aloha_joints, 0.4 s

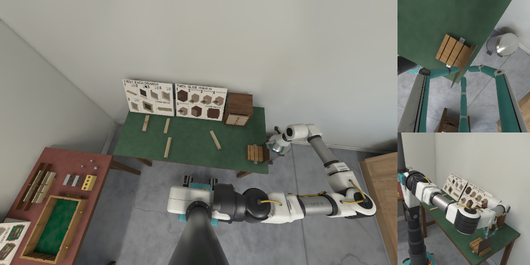R joints 76 87 -89 100 -93 78 -76, 404 -478 182, 0 0 -100, -1 -100 0, 26, tips 0 -20 199, 17 10 199, -17 9 200. Torso joints 478. Base. Camera 34 -6 1179, 40 5 -92, 12 -99 -1
[1.332, 1.514, -1.554, 1.742, -1.631, 1.354, -1.325, 0.15, 0.000, -0.020, 0.199, 0.017, 0.010, 0.199, -0.017, 0.009, 0.200, 0.478, 0.000, 0.000, 0.000]

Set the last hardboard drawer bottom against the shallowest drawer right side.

[1.317, 1.508, -1.563, 1.734, -1.640, 1.329, -1.323, 0.12, 0.000, -0.017, 0.199, 0.013, 0.007, 0.198, -0.012, 0.006, 0.198, 0.478, 0.000, 0.000, 0.000]
